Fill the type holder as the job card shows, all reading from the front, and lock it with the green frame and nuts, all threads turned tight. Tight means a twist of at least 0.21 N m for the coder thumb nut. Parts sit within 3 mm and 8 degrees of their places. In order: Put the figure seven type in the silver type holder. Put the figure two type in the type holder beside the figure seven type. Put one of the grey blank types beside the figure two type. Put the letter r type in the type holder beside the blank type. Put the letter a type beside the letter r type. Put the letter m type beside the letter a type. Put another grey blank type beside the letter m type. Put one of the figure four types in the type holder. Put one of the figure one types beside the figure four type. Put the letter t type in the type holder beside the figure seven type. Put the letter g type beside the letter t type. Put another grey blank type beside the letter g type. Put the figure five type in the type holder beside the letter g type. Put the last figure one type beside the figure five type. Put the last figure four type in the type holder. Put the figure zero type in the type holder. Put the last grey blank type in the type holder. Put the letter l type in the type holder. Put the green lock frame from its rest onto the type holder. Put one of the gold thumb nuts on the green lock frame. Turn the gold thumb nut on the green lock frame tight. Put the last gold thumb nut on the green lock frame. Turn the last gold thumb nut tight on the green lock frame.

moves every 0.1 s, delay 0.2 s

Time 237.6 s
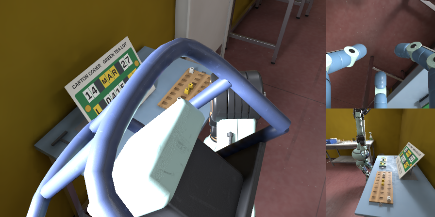C545 R544738412501600499414501552044t500470646i526515647m474515646e534607361

B495510500
B496508500
B497506500
hold
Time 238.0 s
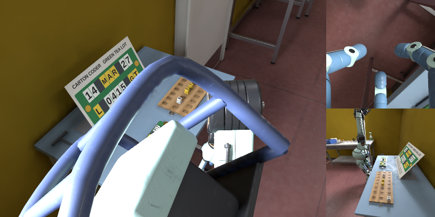C545 R542738406501600499414501552044t500470646i526515647m474515646e532607354

B501502500
B505505500
B509511500
B513517500
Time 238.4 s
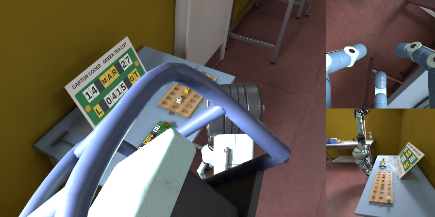C545 R541738404501600499414501552044t500470646i526515647m474515646e531607353

B517522500
B520526500
B523529500
B525532500
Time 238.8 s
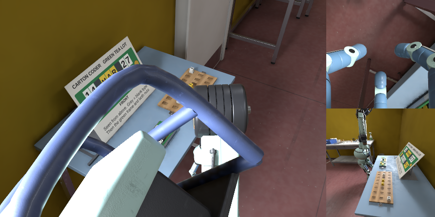C545 R533738403501600499414501552044t500470646i526515647m474515646e523607351

B527534500
B528536500
B528536500
B528535500
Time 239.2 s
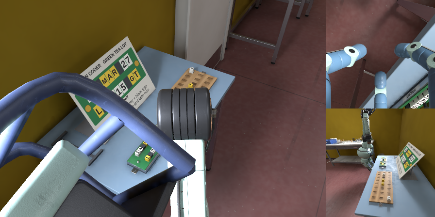C545 R516738400501600499414501552044t500470646i526515647m474515646e505607349

B527534500
B526533500
B523530500
B521527500
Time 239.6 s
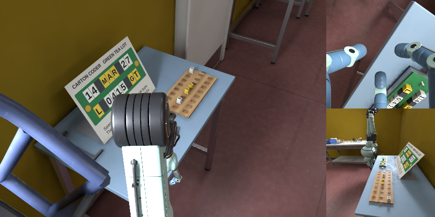C545 R496738397501600499414501552044t500470646i526515647m474515646e486607345

B517522500
B514518500
B510513500
B506508500
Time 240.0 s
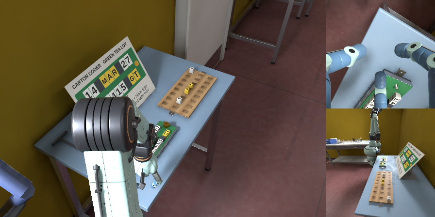C545 R480738394501600499414502552044t500470646i526515647m474515646e471607343

B503503500
B506501500
B515502500
B525505500
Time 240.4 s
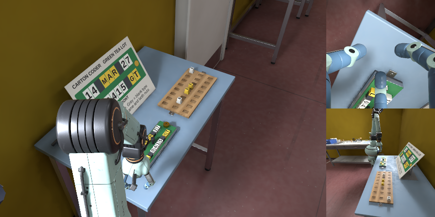C545 R475738393501600499414502552044t500470646i526515647m474515646e466607342

B535508500
B543510500
B551511500
B556512499
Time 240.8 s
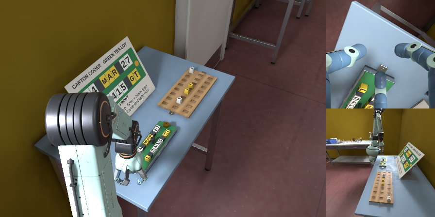C545 R469738398501600499414501552044t500470646i526515647m474515646e457607347

B560513499
B563513500
B564513500
B566514500
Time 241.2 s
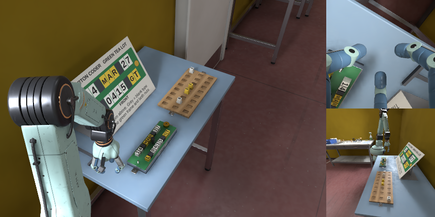C545 R446738411501600499414501552044t500470646i526515647m474515646e435607360

B564514500
B560513500
B556512500
B550510500
